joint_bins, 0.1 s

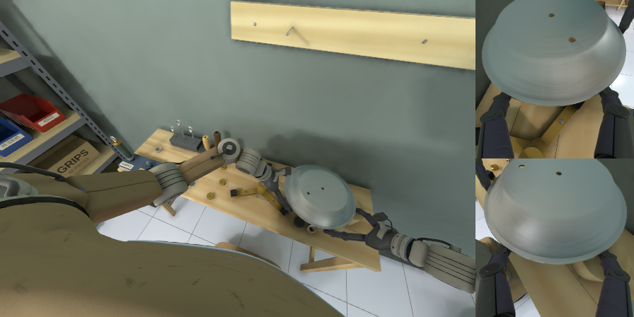R joints 1 54 -23 108 -43 -12 133, 369 -261 106, 44 55 -71, 78 -63 0, 126, tips 0 -75 146, 0 74 146. L joints 35 3 -41 70 -56 -30 115, 415 -63 107, 17 -69 -71, -97 -24 0, 126, tips 0 75 146, 0 -73 147. Torso joints 579. Base. Head 21 53. Camera 87 24 681, 56 22 -80, 35 -94 0

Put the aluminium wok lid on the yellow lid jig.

128 128 128 128 128 128 128 255 128 128 128 128 128 128 128 128 128 128 128 128 128 255 128 128 128 128 128 128 128 128 129 128 128 128
